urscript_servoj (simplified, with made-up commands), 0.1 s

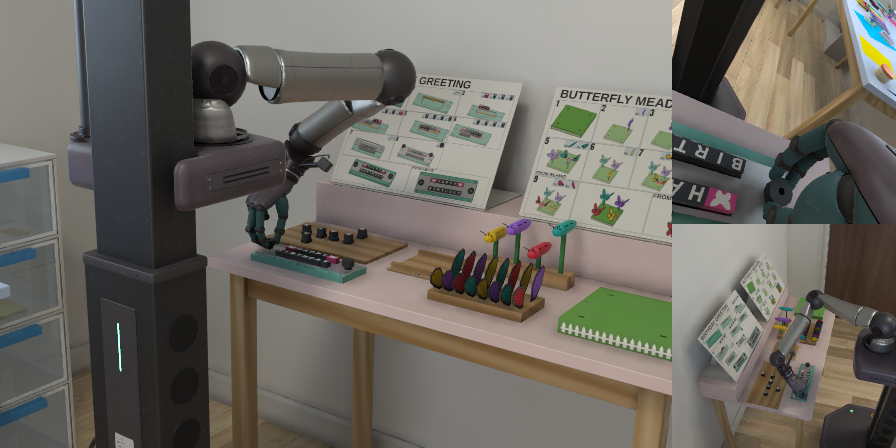R joints 24 92 62 90 125 -72 67, 386 159 39, 1 -1 -100, -97 24 -1, 17, tips 16 30 124, 24 63 125, 6 63 125, -10 42 56, -22 41 51. Torso joints 771. Base. Camera -1000 -1054 589, 77 58 -27, 60 -80 2
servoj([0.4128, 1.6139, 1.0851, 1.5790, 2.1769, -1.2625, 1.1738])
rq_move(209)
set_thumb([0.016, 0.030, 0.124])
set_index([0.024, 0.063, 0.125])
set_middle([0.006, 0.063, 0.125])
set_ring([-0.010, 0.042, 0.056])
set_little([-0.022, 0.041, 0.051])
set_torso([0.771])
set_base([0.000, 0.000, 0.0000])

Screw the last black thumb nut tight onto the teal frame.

servoj([0.6025, 1.5971, 1.0491, 1.7317, 2.2034, -0.8999, 1.5774])
rq_move(248)
set_thumb([0.018, 0.042, 0.121])
set_index([0.023, 0.056, 0.123])
set_middle([0.006, 0.057, 0.123])
set_ring([-0.010, 0.043, 0.056])
set_little([-0.021, 0.041, 0.052])
set_base([0.000, 0.000, -0.0001])
